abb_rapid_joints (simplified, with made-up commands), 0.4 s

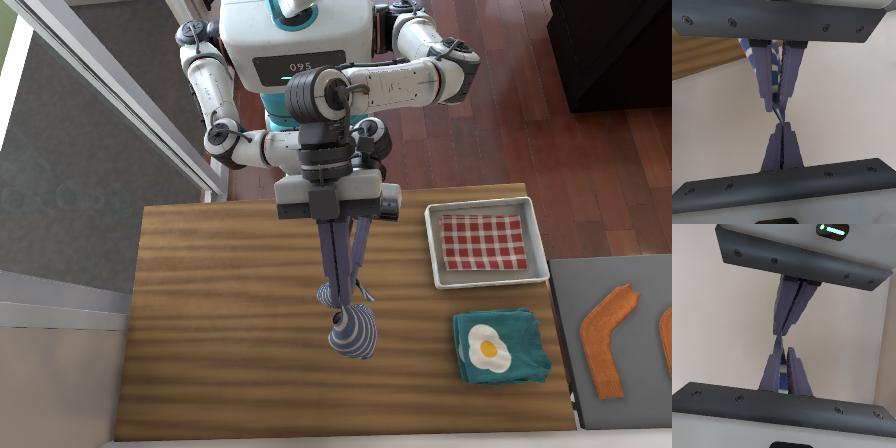R joints 95 -15 -74 66 -6 -95 84, 654 75 1345, 97 -25 5, -24 -96 -17, 11. L joints 120 9 -74 58 62 -88 -142, 675 75 1392, 82 3 -57, 6 99 14, 2. Torso joints 395. Base. Camera 735 101 1899, -30 -5 -95, 4 100 -7
T_ROB_R: MoveAbsJ [95.2,-14.8,-73.6,66.4,-5.7,-95.1,83.8], v10, fine, tool0;
T_ROB_R: g_MoveTo 11.4;
T_ROB_L: MoveAbsJ [119.8,9.2,-74.1,58.4,61.7,-87.7,-141.8], v10, fine, tool0;
T_ROB_L: g_MoveTo 2.0;
Set_torso [395.3];
Set_base [0.0,0.0,0.0];

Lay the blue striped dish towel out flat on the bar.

T_ROB_R: g_MoveTo 8.5;
T_ROB_L: g_MoveTo 3.4;
Set_base [0.1,0.0,0.0];
